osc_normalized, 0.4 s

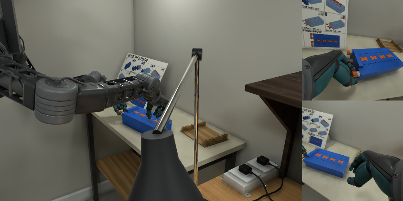R 609 -184 144, -14 35 -93, 93 36 0, 20, tips 15 29 124, 24 64 125, 6 64 125, -10 40 66. L 536 104 54, 10 -65 -75, -89 -39 22, 10, tips 15 -27 125, 16 -61 126, 7 -43 74, -10 -40 66. Base. Camera 271 -1178 595, 29 89 -34, 95 -31 0

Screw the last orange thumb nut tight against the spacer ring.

[0.000, 0.000, 0.000, 0.000, 0.000, 0.000, 0.57, 0.000, 0.000, 0.000, 0.000, 0.000, 0.000, 0.000, 0.000, 0.000, 0.000, 0.000, 0.000, -0.004, 0.003, 0.002, 0.339, -0.746, 0.012, 1.00, 0.003, -0.073, -0.020, 0.002, 0.059, -0.013, 0.001, -0.001, -0.030, 0.000, 0.000, -0.022, 0.000, 0.000, 0.000]
